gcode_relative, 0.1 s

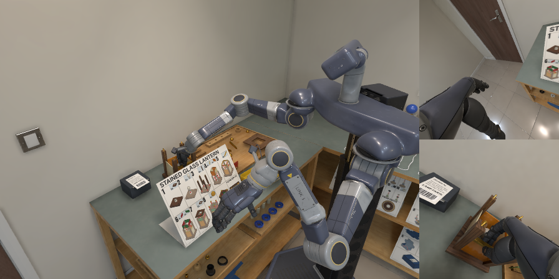R 593 -444 135, 2 -5 -100, 34 -94 6, 4, tips 15 36 124, 24 55 126, 7 55 125, -10 42 56, -22 42 51. L 534 210 362, 0 0 -100, -100 0 0, 96, tips 15 12 123, 21 -106 124, 4 -106 125, -13 -107 122, -28 -104 102. Base. Camera 733 759 963, -20 -84 -49, -96 26 -4

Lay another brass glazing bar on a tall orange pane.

T1 G91 G1 X0.2 Y0.1 Z0.4 A0.0 B0.0 C0.0 S0.0
T1 M100 (thumb) -1.0 -6.5 2.0
T1 M100 (index) 0.5 3.0 1.0
T1 M100 (middle) 0.5 3.0 1.0
